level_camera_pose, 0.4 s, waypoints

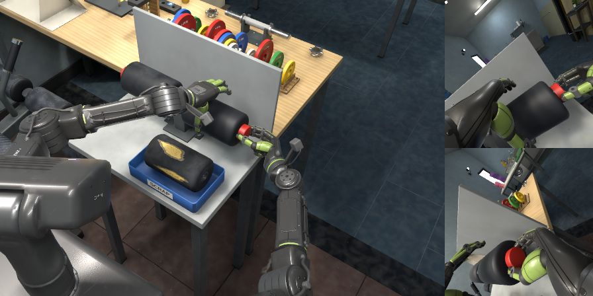R 96 896 855, -82 0 57, 53 35 77, 39, tips 16 18 124, 24 73 125, 5 72 126, -10 43 56, -22 42 51. L 2 853 900, 22 94 28, -55 35 -76, 96, tips 15 24 116, 21 -118 117, 4 -118 118, -13 -119 115, -28 -116 94. Base. Camera 1011, 2 75 67, 100 -3 0
R524724464418500557553535577039t500500500i500500500m500500500r500500500l500500500 L501713475522594528445535424096t500500500i500500500m500500500r500500500l500500500 B500500500

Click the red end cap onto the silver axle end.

R524724464418500557553535577046t500495500i500504500m500504500l501499501 L498706472522594528445535425096r500501500
